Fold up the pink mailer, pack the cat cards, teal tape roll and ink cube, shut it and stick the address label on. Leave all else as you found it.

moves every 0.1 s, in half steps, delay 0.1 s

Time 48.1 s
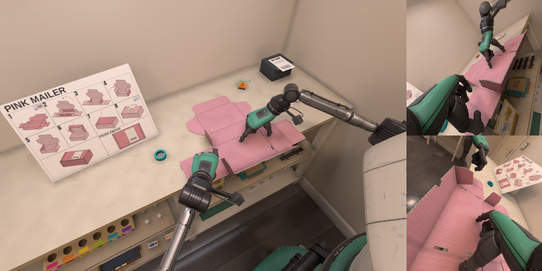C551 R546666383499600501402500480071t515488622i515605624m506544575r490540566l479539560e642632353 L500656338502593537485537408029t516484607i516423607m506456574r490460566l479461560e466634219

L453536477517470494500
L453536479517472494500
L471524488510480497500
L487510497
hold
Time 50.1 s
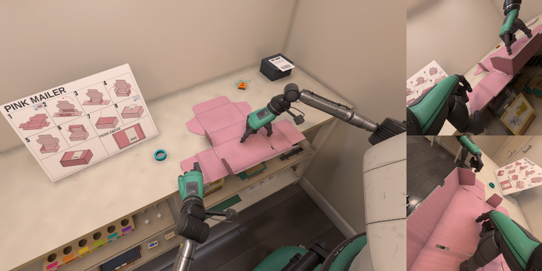C551 R546666382499600501403500477070t515489622i516604624m506544575r490540566l479539560e642632353 L490663333496588548508548413029t516484607i516423607m506456574r490460566l479461560e471637208

hold
hold
Ri503488503
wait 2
R509534496499496494500i502488503
R512534492
R513534489497494495500t501503500
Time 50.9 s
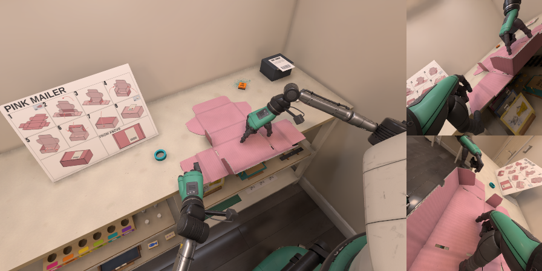C551 R547665382500600502403500476069t514490622i514604624m506544575r490540566l479539560e642632353 L490663333496588548508548413029t516484607i516423607m506456574r490460566l479461560e470637208

R513534489498494496500
R509532496
R504532500i505487504
R503532501t504501501
hold
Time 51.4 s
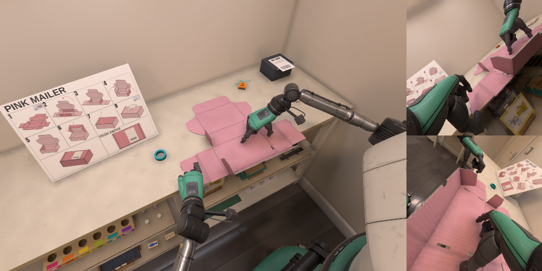C551 R547665382499600502403500474069t515490622i515603624m506544575r490540566l479539560e642632353 L490663333496588548508548413029t516484607i516423607m506456574r490460566l479461560e470637208

Rt503502501i504488503
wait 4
R507534496497498495500
hold
R509534496
R510534493497496495500
R513534489497494495500
R515534486497492495500
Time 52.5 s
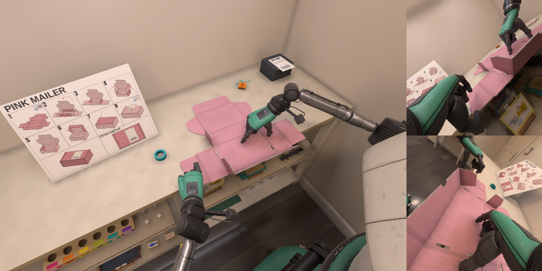C551 R547665382499600501404500474068t515490622i515603624m506544575r490540566l479539560e642632353 L490663333496588548508548413029t516484607i516423607m506456574r490460566l479461560e470637208

Rt502502500
R507534496t503501500
R504534503
Rt503501501
R504534500
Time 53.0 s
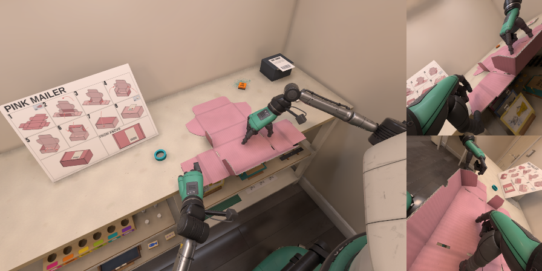C551 R547665381499600501404500471068t516490622i516603625m506544575r490540566l479539560e642632353 L490663333496588548508548413029t516484607i516423607m506456574r490460566l479461560e471637208

Rt502502501
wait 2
Rt501502500
Ri502489502
Rt500502500i501489502
L499506503500500500500
L503526501
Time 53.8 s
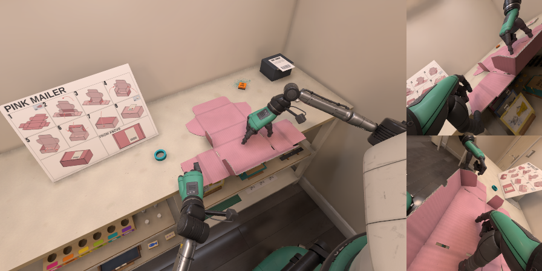C551 R547665381499600501404499471068t516489622i516602625m506544575r490540566l479539560e642632353 L490663333496588548508548413029t516484607i516423607m506456574r490460566l479461560e471637207

L505546502500498500500
R506534499t500503501 L501544511
Ri501489503 L491528522
Rt500503501 L485512532
L485502537e492502533
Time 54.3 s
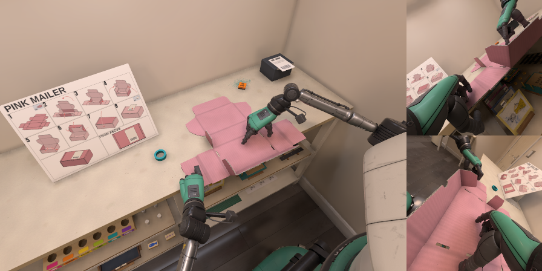C551 R547665381499600501404499471068t516489622i516602625m506544575r490540566l479539560e642632353 L489671336495587548508548413029t516484607i516423607m506456574r490460566l479461560e473642210

L489480528493500499500e480484532
L495456516484504499500e471468532
Rt499503500 L506432513479512497500e466456539
L518422518477518498500
L536424522478524500500
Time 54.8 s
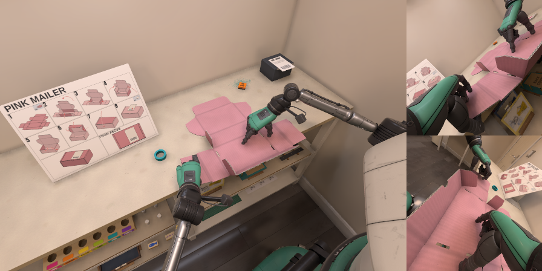C551 R547665381499600501404500471068t516490622i516602625m506544575r490540566l479539560e642632353 L490659340499593537502537407030t516484607i516423607m506456574r490460566l479461560e467635220

Ri501489502 L549432527482530500500t499500500
L552446532487536500500
L548458534491538500500
L548464534493538499500
L554466536497536499500
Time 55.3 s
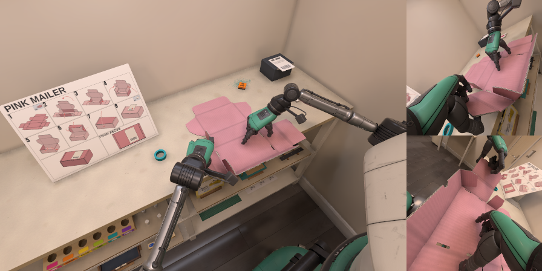C551 R547665381499600501404499471068t516489622i515602624m506544575r490540566l479539560e642632353 L503645346507597525472526408030t515484607i516423607m506456574r490460566l479461560e465630237

L556470537499538498500
Rt499503501 L558478536500538500500t501499499
L561488537500538500500
L565498537500536500500
L571510538499532498500
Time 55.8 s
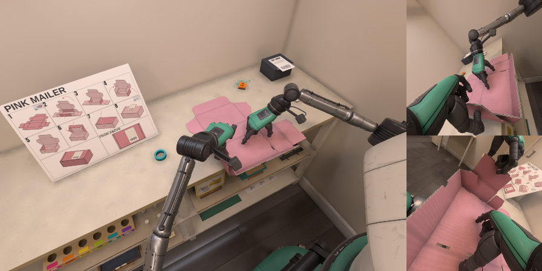C551 R547665381499600501404499471068t515489622i515602625m506544575r490540566l479539560e642632353 L519640354515597521443526422030t516484607i516423607m506456574r490460566l479461560e469630254

L574526537499528498500
L573542537500520500500
L561546532500514500500
L514504511498510501500
L468456489496508502500e484470499
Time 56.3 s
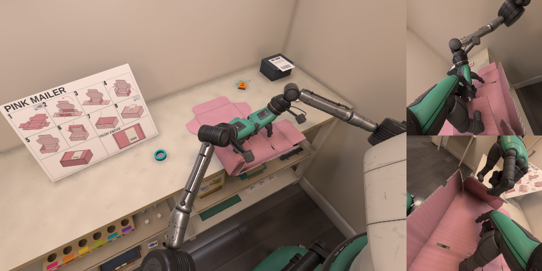C551 R547665381499600501404499471068t515490623i515602625m506544575r490540566l479539560e642632353 L534645360518597517429525434029t516483607i516423607m506456574r490460566l479461560e477632265

L442422487491508509500e477442507
L445420494485508514500
L467448501487506513500
L487482504
hold
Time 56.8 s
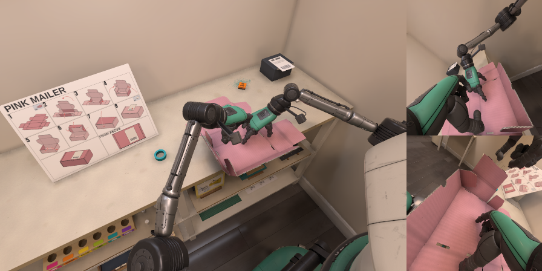C551 R547665381499600501404500471068t515490623i515602624m506544575r490540566l479539560e642632353 L524631357511599509424514437029t516483607i516423607m506456574r490460566l479461560e474620269

Lt500501500
hold
L500502504
hold
hold
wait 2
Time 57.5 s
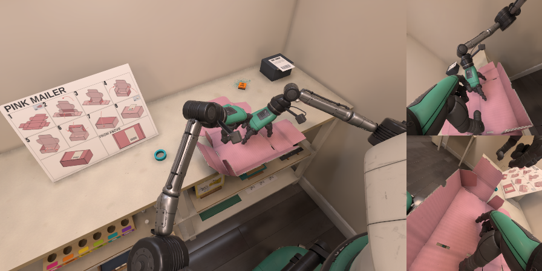C551 R547665381499600501404499471068t515490623i515602624m506544575r490540566l479539560e642632353 L524630357511599509424514437029t516484607i516423607m506456574r490460566l479461560e474620269

R507516501t499511503i501487503 L499518512495486498500t499503503i499497504
R506502504500500496500t500514502i500486502 L502532517489472496500t499508510i499491512
R509494513501504497500t500516497i500484496 L503540519487464496500t499511515i499488517
R514490524504508500500t500512494 L504536516487464496500t500514513i500485512
R518494531506512504500t500509488i500490488e520486499 L504538512487464497500t500517507i500488505
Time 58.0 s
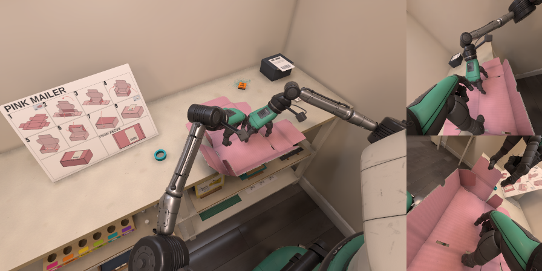C551 R549664384500600501404500474043t515506621i515586622m506544575r490540566l479539560e643631353 L524638361512599502440509420049t515496622i515408624m506456574r490460566l479461560e474622269

R517498534505514506500t501510486i501492487 L504538512489464496500t503516502i501490501
R517502538505514506500t501511498i501491497m500500498r500500498l500500499 L503538514489464496500t501509500i501492499
R515504539505514506500t500500499i500501498m500500499r500500499 L503538514487466496500t499505499i500495499
R517504538505514506500t499500498i499501499 L502540513487468497500i500497499
R517504538505514506500t500507495i501493496m500500499r500500499l500500499 L503542510490472498500
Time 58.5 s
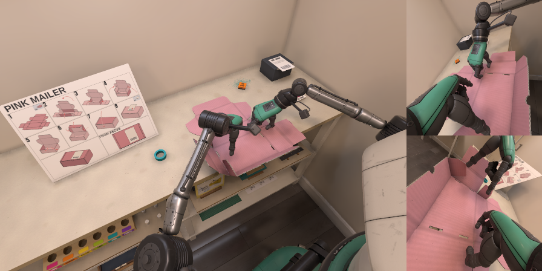C551 R553664393495600506401496486032t516515612i515579612m506544573r490540565l479539559e648630352 L525647364515599495468500405071t516512623i515394624m506456574r490460566l479461560e476624270

R517504538505514506500t500516494i502485495m500500497r500500497l501500497 L504542507493480499500
R517504538505514506500t500499497i500501497m500500501r500500501l500500501 L502544504496488497500e504510498
R517504538505514506500i499506498 L501544502
R516504537505514506500i499508499l500500502 L497544499500498500500
R516504537505516506500 L499544498
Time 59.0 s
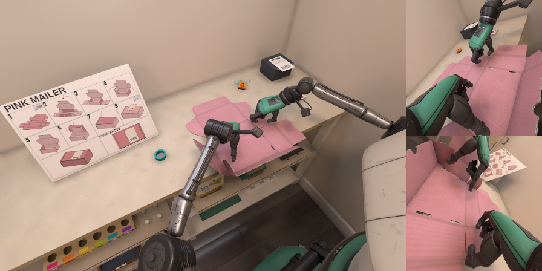C551 R557665404490599512400491498028t515517607i516577608m506544574r490540566l479539560e651629350 L526658365517598494479497402071t515512623i515397624m506456574r490460566l479461560e477627269

R515504535504514507500i500501500 L500544500
R512502523502508504500 L500540500
R504502509 L502536499
L499532498
L498538496i500497499
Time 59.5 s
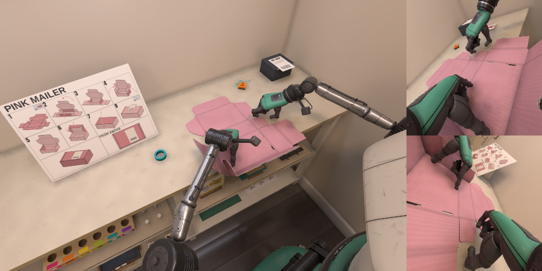C551 R559665408488598515401488504029t515516607i516578608m506544574r490540566l479539560e652629350 L526666365517598496479499402072t515513623i515396624m506456574r490460566l479461560e478631267

L499540498
Li500497499
R497504504 L498540496t500498501i500496499
hold
Lt500497501
Li500496498
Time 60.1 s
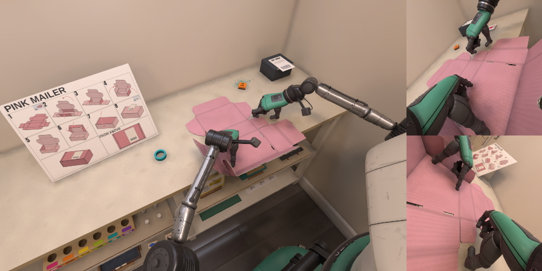C551 R559665408488598515401488504029t515516607i516578608m506544574r490540566l479539560e652629350 L526666365517598496479500402072t515514623i515396624m506456574r490460566l479461560e479631267

R498502505 Lt499497501i500495498
R497504508
R497504508 Lt499496501
Li500494498
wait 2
R496512504 Lt499495502i500495498
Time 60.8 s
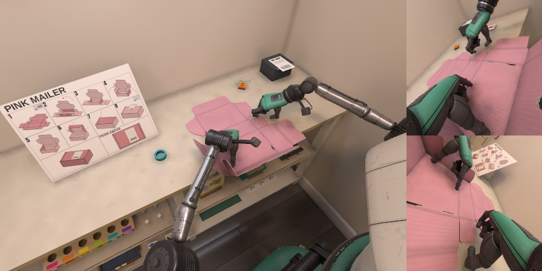C551 R559665409488598515401488504029t515516607i516578608m506544574r490540566l479539560e652629350 L526666365517598495479499402073t515513622i515395624m506456574r490460566l479461560e479631268

R496520504
R495524503
R495520503
R495514503
R497508504
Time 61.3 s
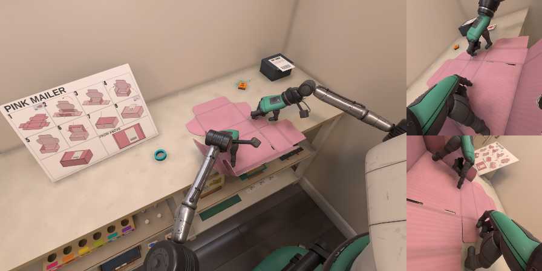C551 R559669408488598515401488504029t515516607i516578608m506544574r490540566l479539560e651631350 L526666365517598496479499402072t515513623i515394623m506456574r490460566l479461560e479631268

Rt501500500
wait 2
R495506503
R489506501 Lt499495501
R486506498
R488506499t501500500 Li500497498
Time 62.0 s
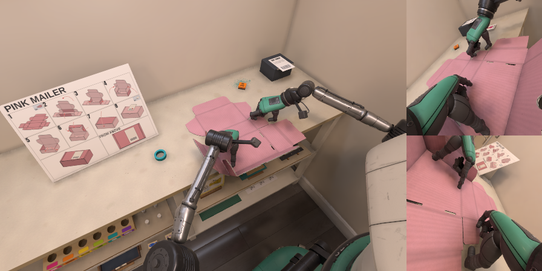C551 R557669408489598515401488504029t516516607i516578608m506544574r490540566l479539560e650631350 L526666365517598496479499402072t515512622i515394623m506456574r490460566l479461560e478631267

R492506502
hold
Li500498499
Lt499495501i501502501
Rt502500500 Lt499498501i501506503
R495502503 Lt499501500i501508504
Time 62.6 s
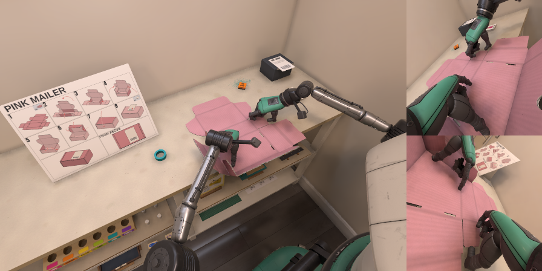C551 R557669408489598515401488504030t516516607i516578608m506544574r490540566l479539560e650631350 L526666365517598496479500402073t515513622i515392622m506456574r490460566l479461560e479632267

R491488500 L498538496494500501500t498504499i501509503
R486472498 L498538496t498502499i501510503
R482462496t502502499 Li501510502
R478462491t502503498
R472464489 Li501511503
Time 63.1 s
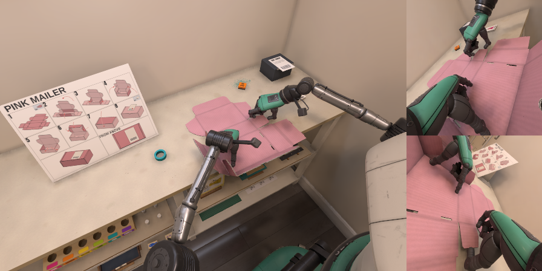C551 R555663407489598515401488504032t515514608i516578608m506544574r490540566l479539560e649630351 L526666366517598498479501402075t515516621i515396624m506456574r490460566l479461560e478632267

R476476492t502504498 Lt498500500i501512503
R501504506 Li501513504
R523530520
R531548527 Li501513503
R524546526
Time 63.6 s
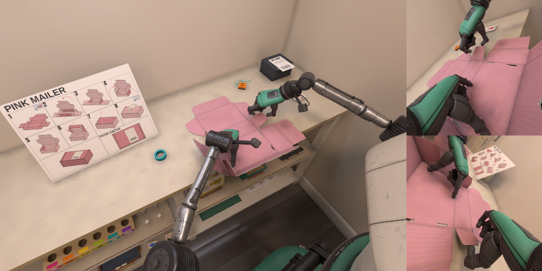C551 R556661408489598514401488504028t517518606i516578608m506544574r490540566l479539560e650630351 L526666366517598497479501402075t515516621i516396624m506456574r490460566l479461560e478632267

R513530516t499498501 Lt497500500
Li500513503
hold
hold
hold
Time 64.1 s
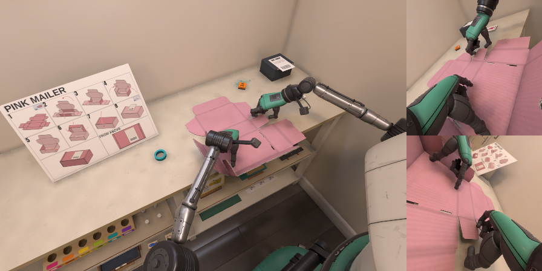C551 R559666410488598515401488504029t516516607i516578608m506544574r490540566l479539560e650630350 L526666366517598498479501402075t515516621i515396624m506456574r490460566l479461560e478632267

hold
Lt497499500
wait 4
Lt497499500
hold
R496504500
R482498496e497496504
R467490488
R459474485
R458464483
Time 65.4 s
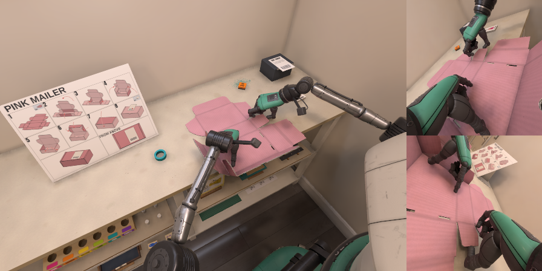C551 R554663408489598515401488504031t515515607i516578608m506544574r490540566l479539560e648630352 L526666366517598498479501402075t515516620i515396624m506456574r490460566l479461560e478632267

R449468479 Lt497500500
R440482474
R432502472t502502499 Lt497499500
R433516473t502502499 Li502513503
R441518476t502501499 Lt497499500
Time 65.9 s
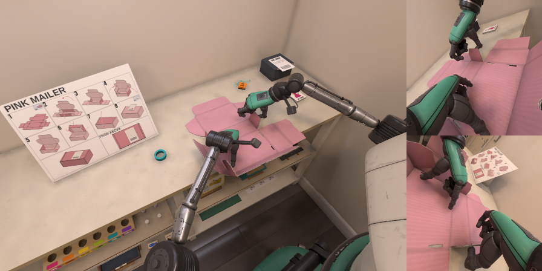C551 R540658401489598514401488504029t516516607i516578608m506544574r490540566l479539560e639631354 L526666366518598498479502402075t515516620i515396624m506456574r490460566l479461560e478632267

R448526477 Lt496500500i501513503
R455540482
R462548488
R479536493 Lt496499500
R494512501t500499500
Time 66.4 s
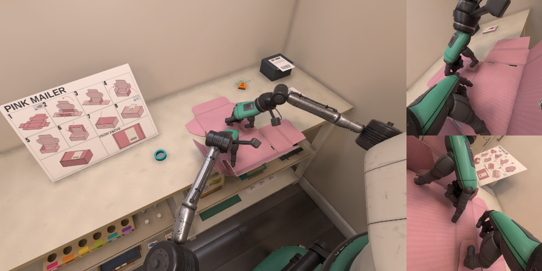C551 R530666396489598514401488504028t517517606i516578608m506544574r490540566l479539560e633635353 L526666366517598498479502402075t515517620i515396624m506456574r490460566l479461560e478632267

R514482511t499499500
R530460519
R539450523
R541448524
R536446522
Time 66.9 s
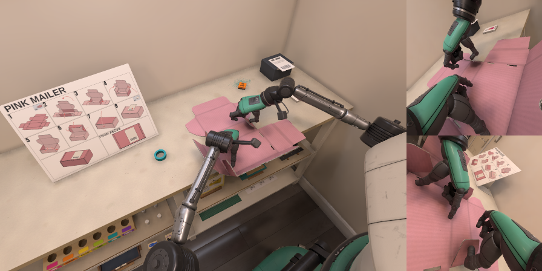C551 R538657400488598515401487504029t516516607i516578608m506544574r490540566l479539560e638631354 L526666366517598498479502402075t515516620i515396624m506456574r490460566l479461560e478632267

R527446518
R514466511e510480506
R504488507
hold
hold
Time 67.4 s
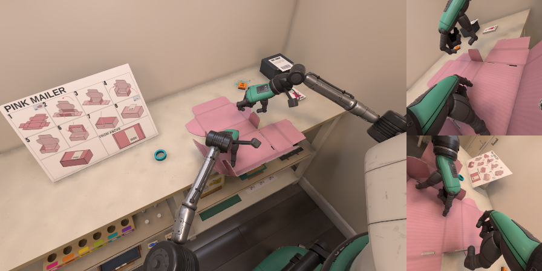C551 R542648402488598515401488504029t516516607i516578608m506544574r490540566l479539560e640627356 L526666366517598498479502402075t515516620i515396624m506456574r490460566l479461560e478632267

hold
R499504503
hold
hold
Li502513503
hold
Lt496499499
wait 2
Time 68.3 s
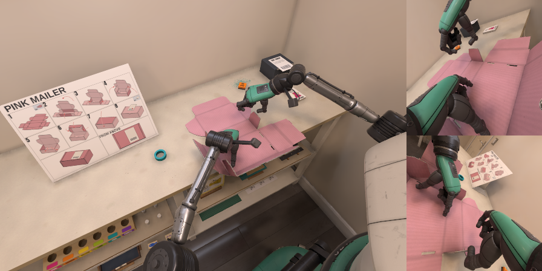C551 R542649402488598515401488504029t516516607i516578608m506544574r490540566l479539560e640627356 L526666366517598498480502402075t515516620i516396624m506456574r490460566l479461560e478632267

R526508471498508501500 Lt496500500
R554512442494516501500
R570514425492520502500 Lt496500500
R569516423492522502500
R567516424491522500500 Li501512503
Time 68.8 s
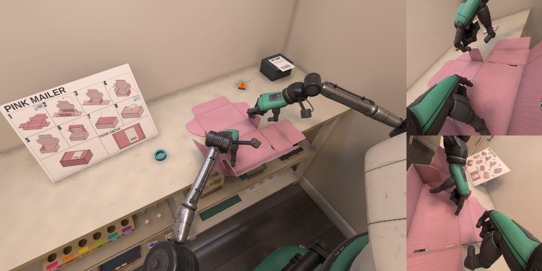C551 R555651388489599513402486518029t516516607i516578608m506544574r490540566l479539560e659624348 L526666366517598498480502402075t515516620i516396624m506456574r490460566l479461560e478632267

R567516424489520501500
R567516424489520501500
R566516422489520501500
R562518419489520501500e551344441
R555520423492518502500e530366440 Li501513503
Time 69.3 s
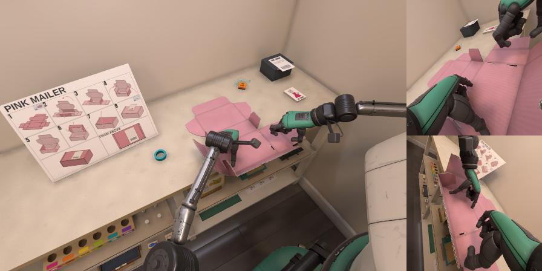C551 R572654366489599507408487536029t516516607i516578608m506544574r490540566l479539560e680593334 L526666366518598498480502402075t515516620i516396624m506456574r490460566l479461560e478632267

R534514452494512501500
hold
R499504503
hold
hold
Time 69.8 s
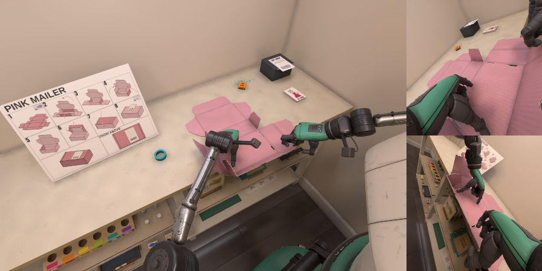C551 R576656359489599506410487541029t516516607i516578608m506544574r490540566l479539560e681583329 L526666366518598498479502402075t515516620i515396624m506456574r490460566l479461560e478632267

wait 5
Li500513503
hold
hold
hold
R491528522
R482552540 Li501513503
R476560550500498500500 Li501513503
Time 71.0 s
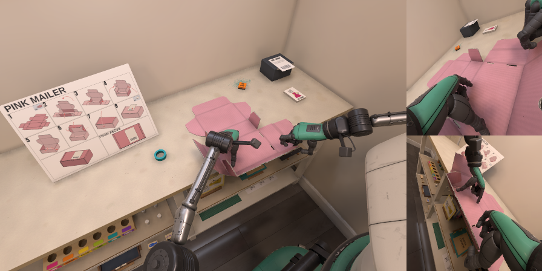C551 R575661363489599505410488541029t516516607i516578608m506544574r490540566l479539560e680590333 L526666366517598498479502402075t515516620i515396624m506456574r490460566l479461560e478632267

R474546551500492500500
R471514550500482500500
R465484547500474500500
R457474535500466496500
R450476521499462494500
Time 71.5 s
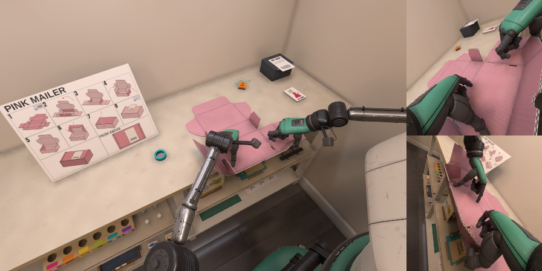C551 R567663374489599503404489525029t517516607i516578608m506544574r490540566l479539560e674610340 L526666366517598498479502402075t515516620i515396624m506456574r490460566l479461560e478632267

R443480506498462492500t499500500
R440486492499462489500 Li502512503
R441494476500464487500
R445502467500464487500
R454510458496464491500
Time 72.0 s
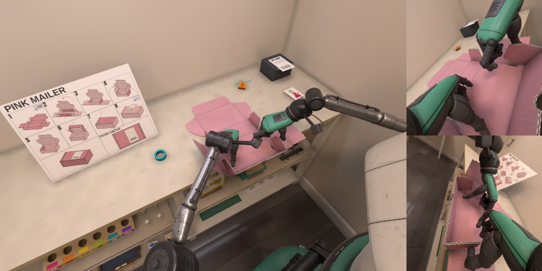C551 R553660370498600500400498491030t515516607i516578608m506544574r490540566l479539560e656627349 L526666366517598498479502402075t515516620i516396624m506456574r490460566l479461560e478632267

R464516451490466494500
R475522445487468496500
R486522451487472496500
R497502481495492498500
R506476513504514503500t501500500
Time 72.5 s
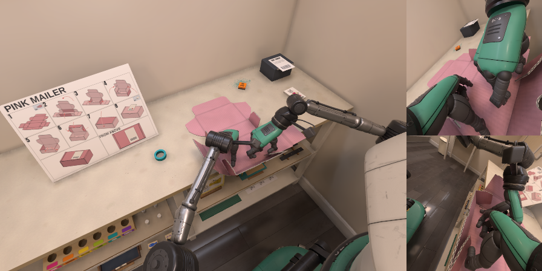C551 R548663358503600492405500468030t515516607i516578608m506544574r490540566l479539560e647632351 L526666366518598498480502402075t515516620i516396624m506456574r490460566l479461560e478632267

R517452516509526504500
R525444501507528505500 Li500513503
R528438493507528505500e555454493
R529442495505528506500
R536468513505530511500
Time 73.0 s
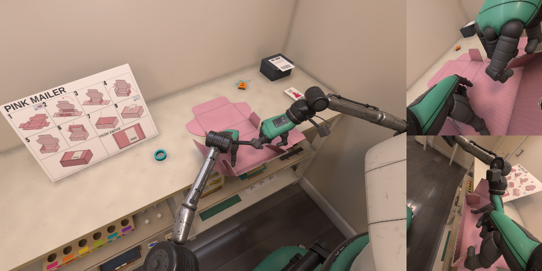C551 R554648359497600500400497491030t516516607i516578608m506544574r490540566l479539560e659623349 L526666366518598498479502402075t515516620i515396624m506456574r490460566l479461560e478632267

R544498534505532515500
R548512547506532517500
R550514551506532517500
R549514549506532517500
R547514550505532518500
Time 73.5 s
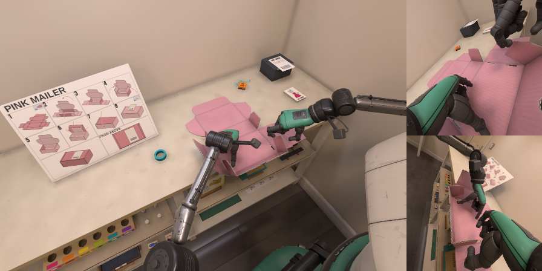C551 R567649369483598509404482519030t516516607i516578608m506544574r490540566l479539560e678600337 L526666366518598498479502402075t515516620i515396624m506456574r490460566l479461560e478632267

R547514550507532519500
R547516550507534519500
R548518543506532517500 Li502513503
R547522535506530517500
R544528525506528517500
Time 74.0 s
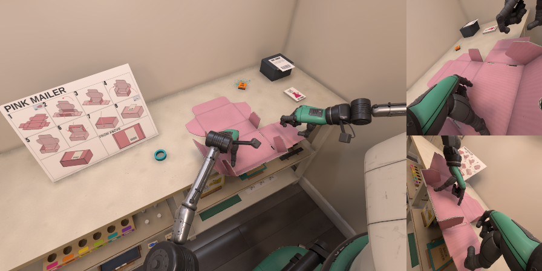C551 R579653380472594521417465543030t516516607i516578608m506544574r490540566l479539560e683584327 L526666366518598498479502402075t515516620i515396624m506456574r490460566l479461560e478632267

R538534514505528515500
R539540507504528513500
R541544506505528515500e527550455
R539542507504526513500e520540461
R522528504502516508500e510520479
